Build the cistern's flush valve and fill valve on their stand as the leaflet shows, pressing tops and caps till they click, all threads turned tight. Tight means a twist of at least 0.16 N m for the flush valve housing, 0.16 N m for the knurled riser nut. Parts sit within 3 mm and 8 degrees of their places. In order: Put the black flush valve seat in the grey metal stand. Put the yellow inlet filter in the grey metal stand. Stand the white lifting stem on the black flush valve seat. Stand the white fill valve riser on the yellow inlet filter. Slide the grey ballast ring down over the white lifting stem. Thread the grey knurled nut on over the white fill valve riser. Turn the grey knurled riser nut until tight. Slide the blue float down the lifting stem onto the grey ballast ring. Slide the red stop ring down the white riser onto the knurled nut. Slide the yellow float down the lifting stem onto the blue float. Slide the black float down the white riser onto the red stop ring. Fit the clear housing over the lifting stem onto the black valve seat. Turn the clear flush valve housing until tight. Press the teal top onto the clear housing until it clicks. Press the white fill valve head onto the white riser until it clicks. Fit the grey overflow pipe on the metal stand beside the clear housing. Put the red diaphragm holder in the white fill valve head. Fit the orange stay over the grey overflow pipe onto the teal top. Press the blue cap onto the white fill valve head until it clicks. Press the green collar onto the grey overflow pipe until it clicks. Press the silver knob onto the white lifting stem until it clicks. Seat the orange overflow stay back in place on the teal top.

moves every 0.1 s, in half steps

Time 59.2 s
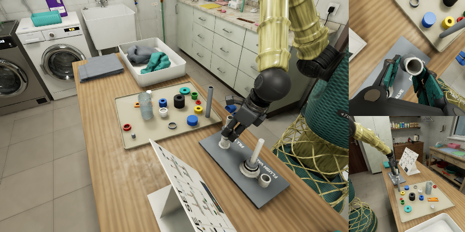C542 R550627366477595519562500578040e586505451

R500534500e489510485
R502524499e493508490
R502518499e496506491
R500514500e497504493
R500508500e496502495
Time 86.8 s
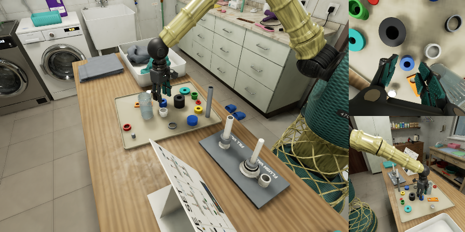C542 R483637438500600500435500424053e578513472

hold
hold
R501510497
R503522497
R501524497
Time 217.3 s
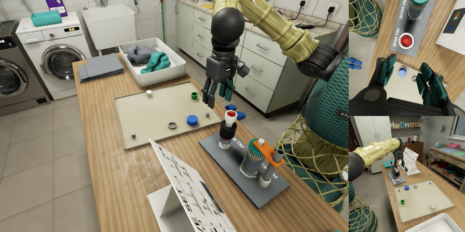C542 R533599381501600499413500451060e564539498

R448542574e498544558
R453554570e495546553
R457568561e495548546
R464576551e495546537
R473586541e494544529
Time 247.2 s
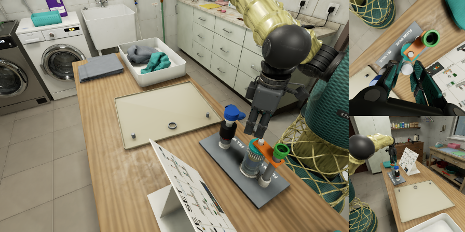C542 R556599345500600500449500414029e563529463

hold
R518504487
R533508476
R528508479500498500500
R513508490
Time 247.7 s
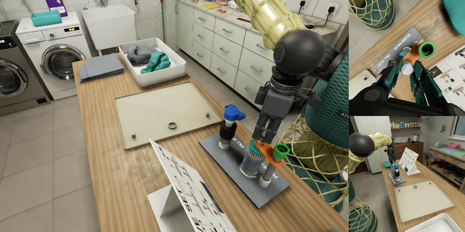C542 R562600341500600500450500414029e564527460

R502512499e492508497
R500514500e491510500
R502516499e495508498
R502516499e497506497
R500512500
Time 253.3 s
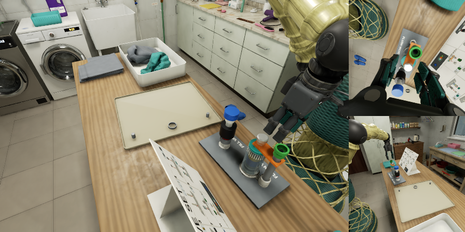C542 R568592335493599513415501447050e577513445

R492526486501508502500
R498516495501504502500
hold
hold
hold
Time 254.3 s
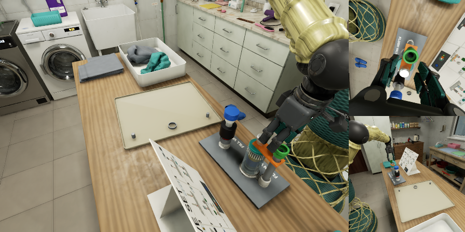C542 R567599333492599514413500451050e576515442

R499528498e491508495
R500534500e490508493
R502536499e490510493
R500532500e493510494
R500526500e494508496
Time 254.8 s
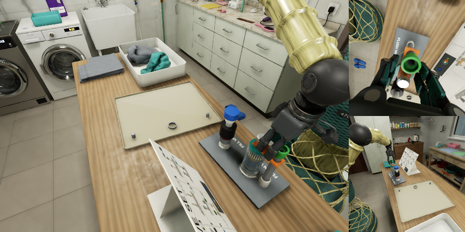C542 R566608333492599514413500451050e574517440

R502518499
R500514500
hold
hold
R502500499500500500460
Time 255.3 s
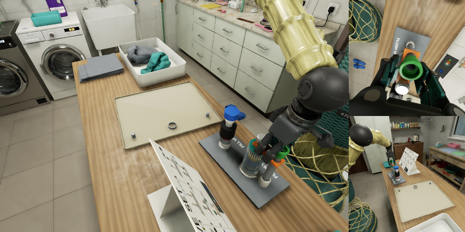C542 R566611333492599514413500451050e573518439

R502500499500500500460
R500500500500500500460
R500500500500500500490
R500500500500500500490
R500500500500500500490
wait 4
R500498500492500497500
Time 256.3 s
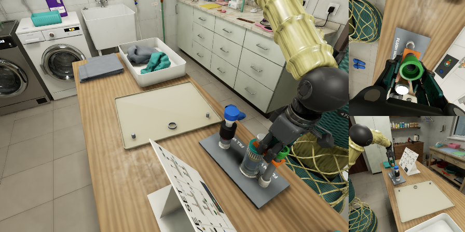C542 R566611333492599514413500451035e573518439

R500498500483500492500
R501500502482500489500e474522545
R502500499482500490500
R501500497489500494500
hold
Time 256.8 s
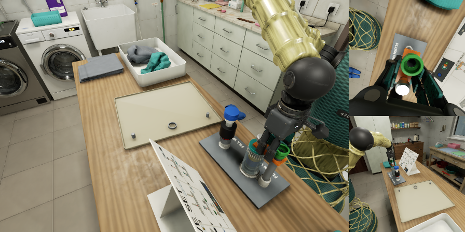C542 R566611333499600501413500451035e569522448

R501504497499500498500
hold
hold
R502504499497500499514
hold
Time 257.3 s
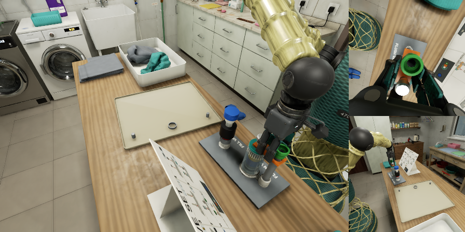C542 R566611333500600500413500451043e568522449

hold
R502498499
R502496499
R502490499
R500480500
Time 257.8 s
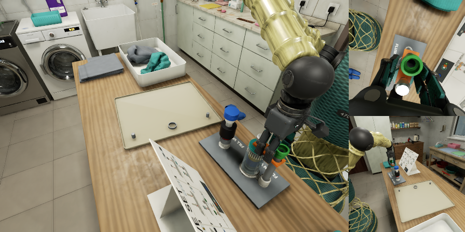C542 R567610333500600499413500451049e568522449

R500468500e504494505
R502458499e505494506
R500450500e510490507
R502444499e514486507
R505440502e517482508
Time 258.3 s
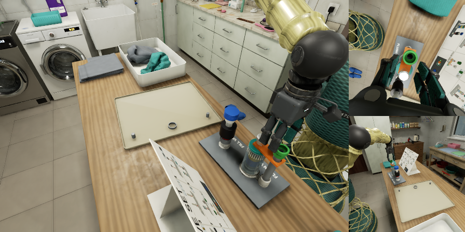C542 R567596333500600499413500451049e571519451

R510438508502500499540e517480512
R526438519502500499540e520478524
R545442532500500500540e525476535
R563456546500500500540e526476548
R572470553500500500523e526478552
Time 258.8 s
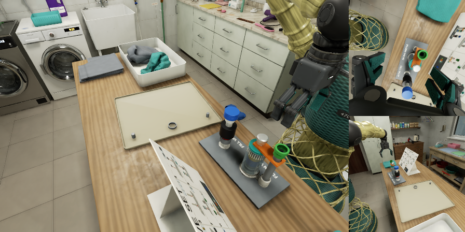C542 R578582342500600499413500451110e577513460

R563482546e520484544
R546492534502500499500e512490532
R525498517e507496515
R509500505
hold
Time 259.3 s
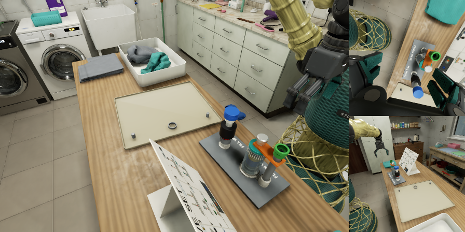C542 R587580348500600500413500451112e580510467

hold
hold
hold
hold
hold
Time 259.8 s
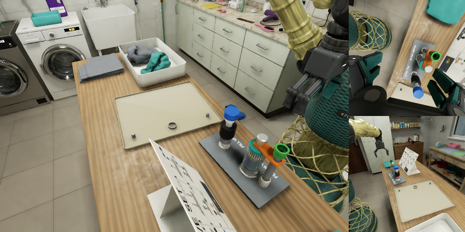C542 R587580348500600500413500451112e580510467

hold
hold
hold
hold
hold
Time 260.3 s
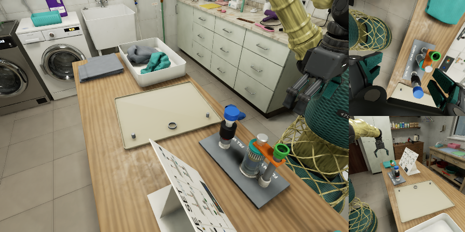C542 R587580348500600500413500451112e580510467

done
